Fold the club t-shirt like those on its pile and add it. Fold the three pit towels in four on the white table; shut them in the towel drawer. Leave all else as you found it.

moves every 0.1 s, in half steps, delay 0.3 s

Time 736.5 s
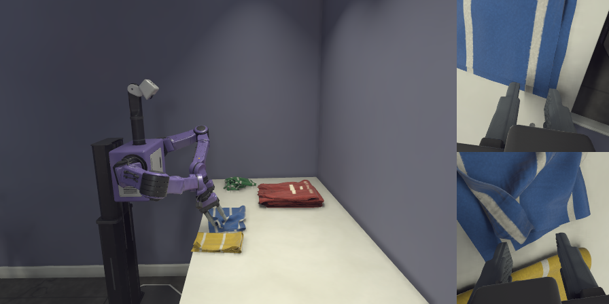C512 R485652575547588499588453498054e433580500 L472657639532595500405532502034e455569715

R450466489501500537500 L474448502501500531504
R453456484501500539500 L487434507502500533500
R460452479501500539504 L501426512501500531504
R468450477500500535500 L514422517500500527500
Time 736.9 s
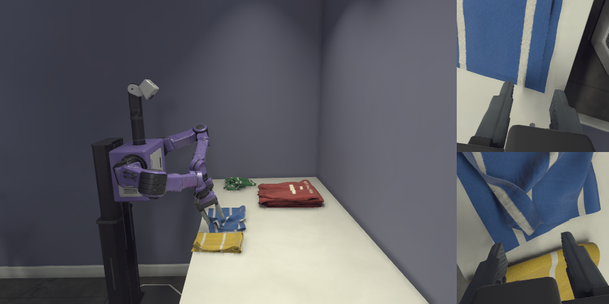C512 R480650574537593499593463498061e432578499 L469653640523597500403523502046e454567716

R476448475500500533500 L523422519500500525508e478478520
R484450475500500527500 L529424520e481482515
R490452476501500522504 L538428520500500510509e484482510
R496456474500500518500 L543432518e487482505
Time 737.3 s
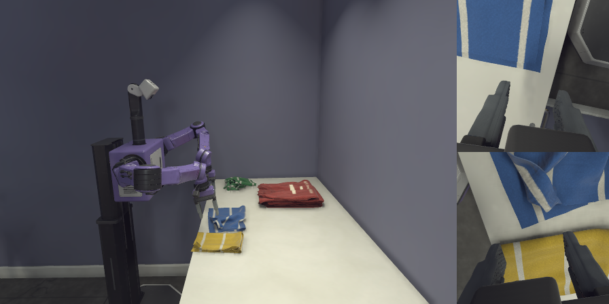C512 R474643571520598499598480498065e428574497 L469643641508600500400508502050e450562720

R498460476499500515500 L549436517500500502503
R499470480500500510500 L543450515
R501480485500500508500 L533464511
R500488492 L520480506
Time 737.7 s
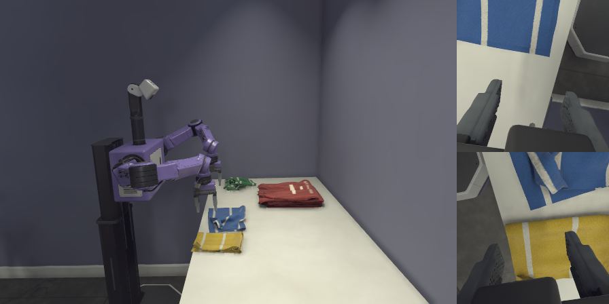C512 R472634567505600500600495498069e426571496 L475629645500600500400500502070e447559722

hold
hold
hold
hold
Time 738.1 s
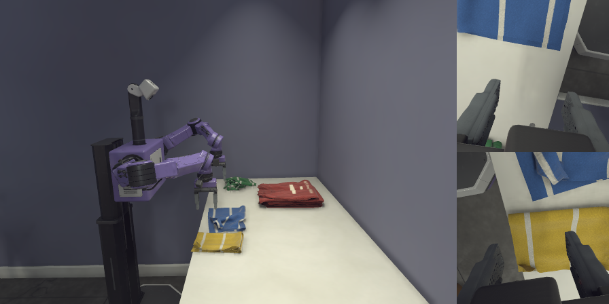C512 R472631564500600500600500498069e424569495 L481623646500600500400500502070e446557722

R510508506500500500497 L502502491496500501503
R520518514500500500491 L506504480494498499508
R533530525e538510520 L511506467488498501500
R541540533500500500494 L512508456485500499505
R549544540 L515508449482500500500
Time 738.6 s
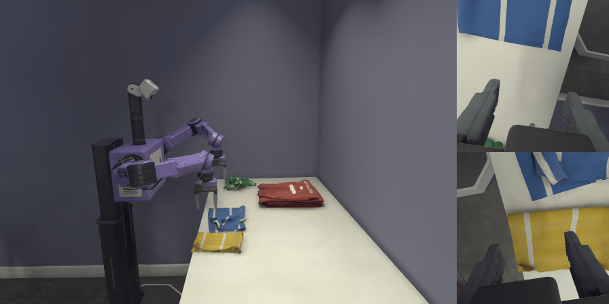C512 R472631564500600499600500498068e425569496 L481623646500600500400500502071e446557722

R550546539502500500493 L514508447482500500505
R551546541 L514508447482500500500e520524487
R549544540 L513508450482500500500
R541536533 L511506458484500500500
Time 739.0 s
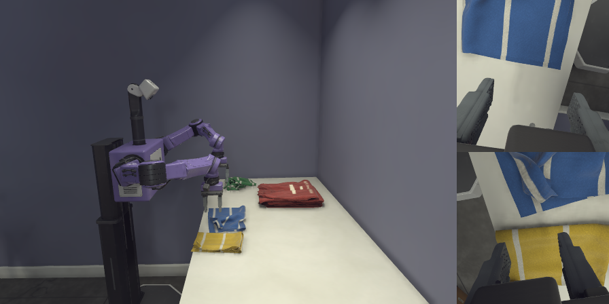C512 R479638570500600499600500498047e432570500 L483624639500600491400500502088e449559720

R528528524 L509504469487500499500
R516516515 L506502482
R506508507500500498497 L502500491496500499503
R502502501500500498497 L499500496
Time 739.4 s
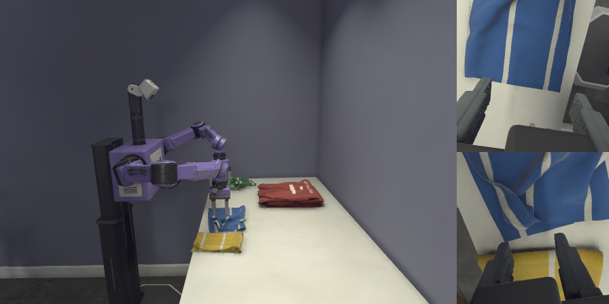C512 R487644576499600500600501498047e441572507 L485626631499598482400500502088e452562717

hold
hold
hold
hold
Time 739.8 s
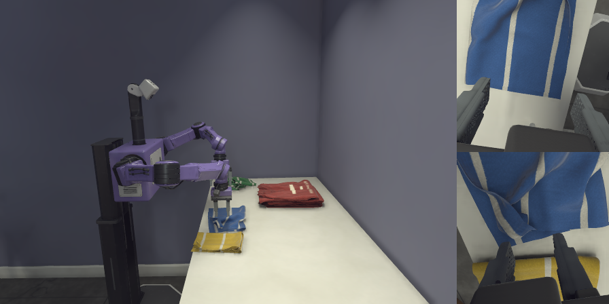C512 R488646578500600500600500498044e443573509 L486626629500598479400500502091e452563717

hold
R500502500501500504500 L493514504504500501495
R500506498502500508500 L486530510506500501487
R498512499501500512500 L477552514510500500500
R495514497501500514497 L470568520512500499478
R495516497500500516500 L466576522514500499500e506520501
R495518497500500518496 L465580525515500501466e508524498
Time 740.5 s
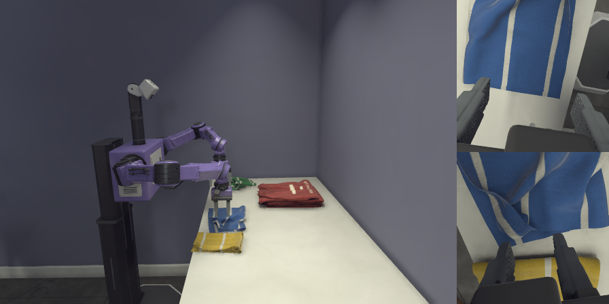C512 R488646577499600500600501498044e443573510 L485627629500598480400500502091e453563717

R495520497501500522500 L465582525516500500500e511522493
R496522499500500525500 L466584522518500500492e516518480
R495528497499500523500 L475584516518500500500e520518473
R496534499500500518500 L484582512516500500500e522528472
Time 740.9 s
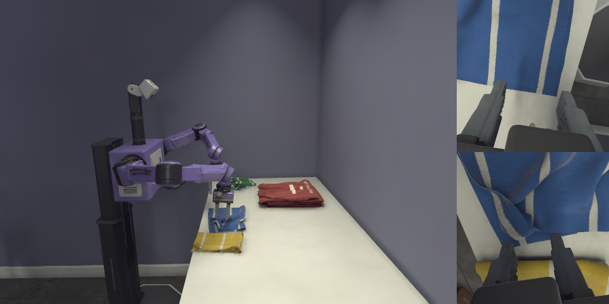C512 R488649577490599500599510498039e445574511 L480640633500599488400500502057e453566717

R496536499501500512500 L494566508e517526477
R498532500 L497548503e511522487
R498524500 L499530502
R500518500 L498520500
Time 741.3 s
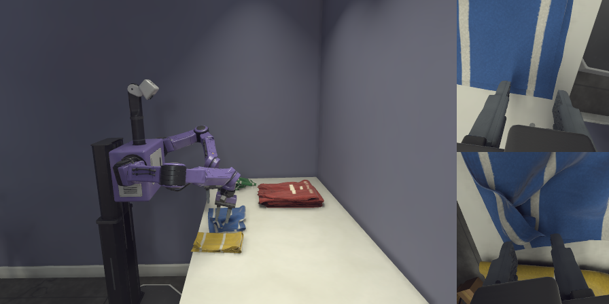C512 R487653577477597500597523498039e448577515 L475654636500600498400500502049e456569713

R500514500 L500512500
R500514500 L500510500
R500512500 L500510500
R500512500 L500510500
